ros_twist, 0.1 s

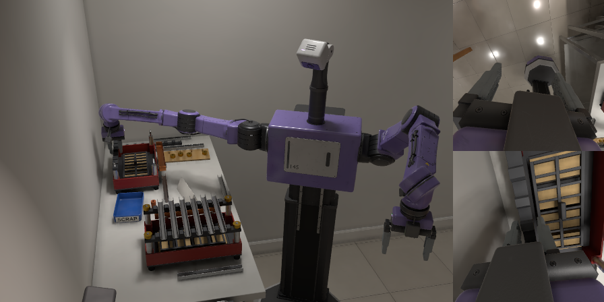R 11 -879 1020, -23 -11 -97, -44 90 1, 32. L 601 301 1162, 0 0 -100, 0 -100 0, 94. Base. Camera 1667 109 1975, -85 -24 -46, -27 96 -1

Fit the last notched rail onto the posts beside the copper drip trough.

right_twist: {linear: {x: 0.000, y: 0.000, z: 0.000}, angular: {x: 0.00, y: 0.00, z: 0.00}}
right_gripper: {position: 0.032}
left_twist: {linear: {x: 0.000, y: 0.000, z: 0.000}, angular: {x: 0.00, y: 0.00, z: 0.00}}
left_gripper: {position: 0.094}
cmd_vel: {linear: {x: 0.000, y: 0.000}, angular: {z: 0.00}}
